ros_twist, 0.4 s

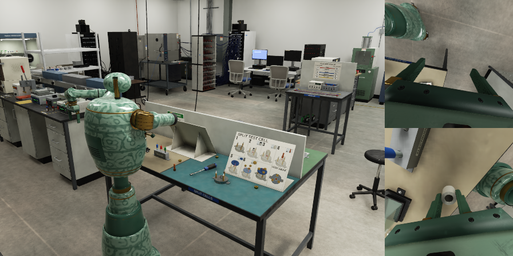R 292 109 970, 0 0 -100, -71 -70 -1, 32. L 30 598 1187, 0 0 -100, 0 100 0, 110. Base. Camera -1017 -1528 1839, 72 62 -31, 65 -76 -1

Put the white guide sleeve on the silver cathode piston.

right_twist: {linear: {x: 0.016, y: -0.078, z: 0.190}, angular: {x: 0.00, y: 0.00, z: -0.02}}
right_gripper: {position: 0.023}
left_twist: {linear: {x: 0.000, y: 0.000, z: 0.000}, angular: {x: 0.00, y: 0.00, z: 0.00}}
left_gripper: {position: 0.110}
cmd_vel: {linear: {x: 0.000, y: 0.000}, angular: {z: 0.000}}
